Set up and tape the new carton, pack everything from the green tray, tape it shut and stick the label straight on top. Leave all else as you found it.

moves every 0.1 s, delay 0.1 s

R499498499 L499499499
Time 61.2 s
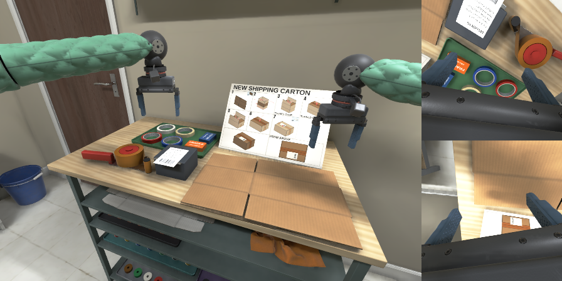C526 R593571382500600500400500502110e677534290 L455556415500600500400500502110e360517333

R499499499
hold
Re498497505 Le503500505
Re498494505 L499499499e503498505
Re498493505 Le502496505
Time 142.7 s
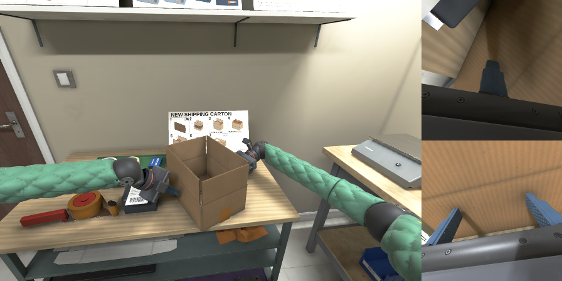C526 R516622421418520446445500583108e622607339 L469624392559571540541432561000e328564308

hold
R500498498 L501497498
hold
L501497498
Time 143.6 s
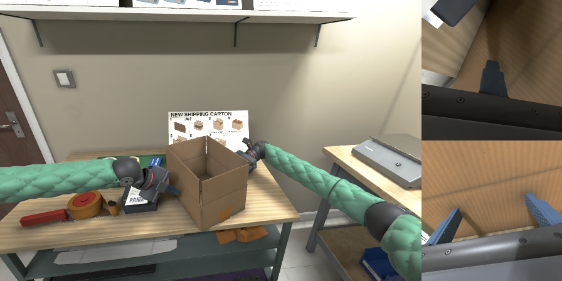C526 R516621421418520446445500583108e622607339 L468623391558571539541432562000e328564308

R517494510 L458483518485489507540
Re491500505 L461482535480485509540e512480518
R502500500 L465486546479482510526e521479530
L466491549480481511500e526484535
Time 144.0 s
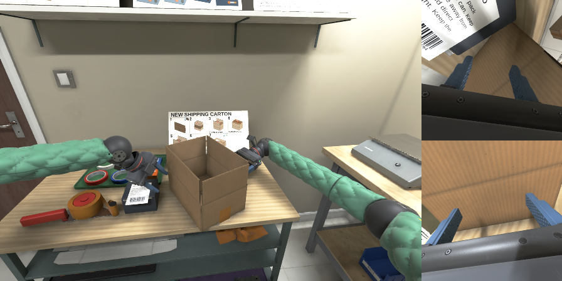C526 R521620425418520446445500583108e622605340 L452617402545584530534453581068e327558307

L466498550481480512500e530487538
L466503551483480512500e535488541
L468508551484479513500e540490543
Re492498506 L469511551485479514500e545494546
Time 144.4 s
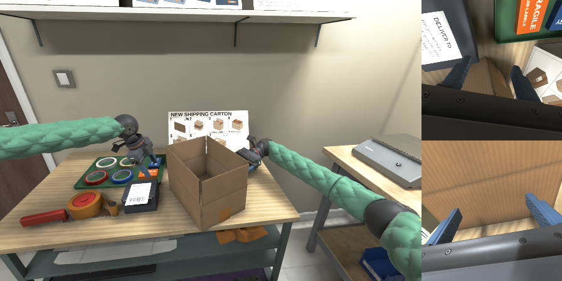C526 R521620425418520446445500583108e622605340 L437617423524596516514481597067e337551319

L470515550486478515500e550497547
L472516546488479515500
L483510528493487511500
L495503510
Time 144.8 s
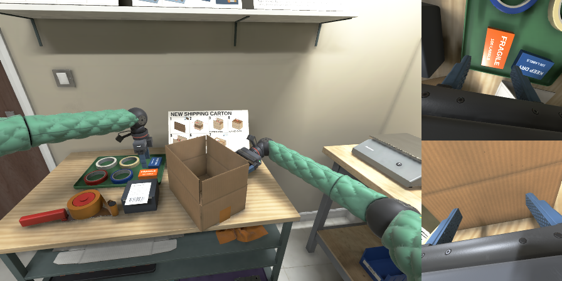C526 R521620424418520446445500583108e622604339 L424624442502600500486501599067e353548334

hold
hold
hold
Le512493508
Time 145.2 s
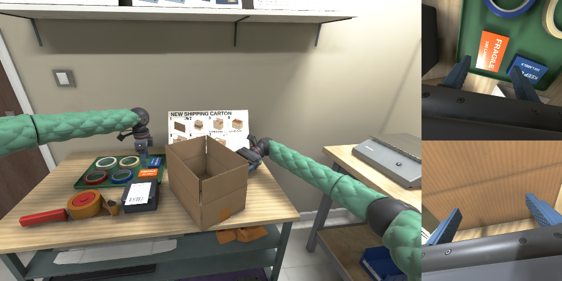C526 R521619424418520446445500583108e623604340 L424624443500600500485500599067e356547337

Le515480508
Le518474509
Le519476509
Le521476510
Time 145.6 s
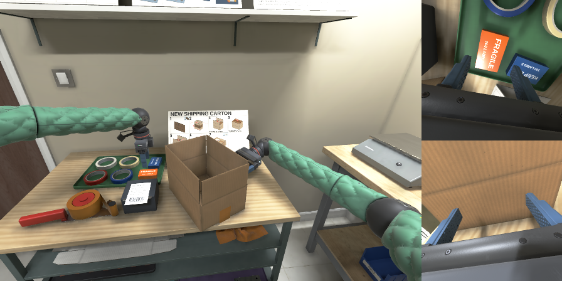C526 R521620424418520446445500583108e622604339 L424624443500600499485500599067e359539337

Le522477510
Le524477510
Le525479510
Le526480510
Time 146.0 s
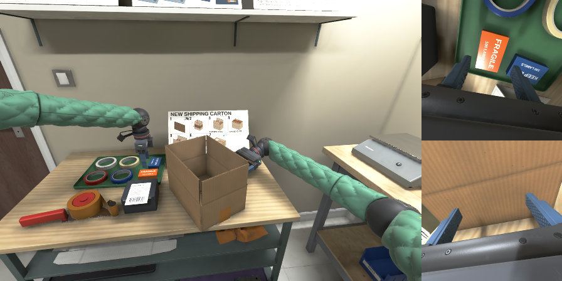C526 R521620424418520446445500583108e622604339 L424624443500600500485500599067e365526338

Le526483511
hold
L500498499
hold
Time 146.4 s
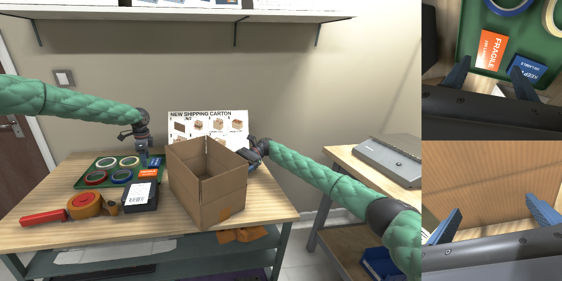C526 R521620424418520446445500583108e622604340 L424624444500600500485500599067e371516339

hold
hold
L501511498500501500500e502524510
L502524497500502500500e496539511
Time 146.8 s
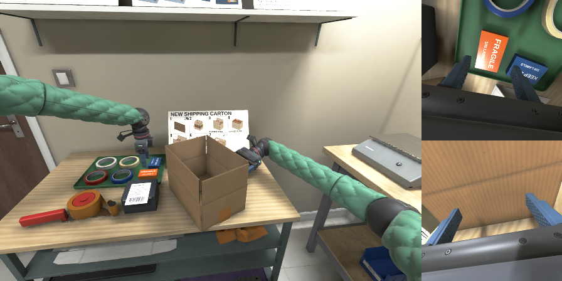C526 R521620424418520446445500583108e622604339 L424624444500600500485500599067e371517339

L501531497e495544511
L501528498501501500500e496542510
L500525498e498539509
L501521498e501535509
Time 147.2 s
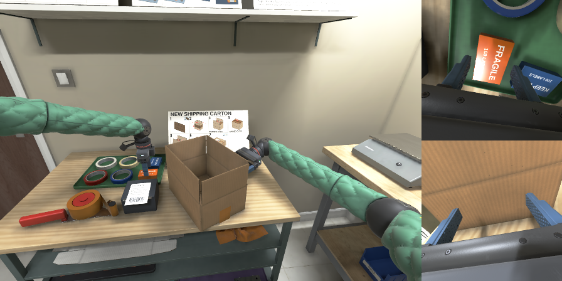C526 R521620424418520446445500583108e622604339 L424637443500600500487500599067e366530340

L501511499e504525508
L501503499
hold
L501498499500500500484
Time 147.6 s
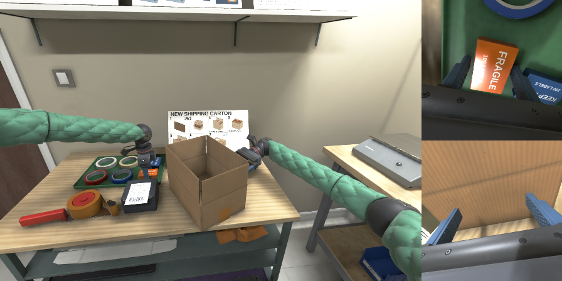C526 R521619424418520446445500583108e622604339 L424642443500600500487500599067e364537341

hold
hold
hold
hold
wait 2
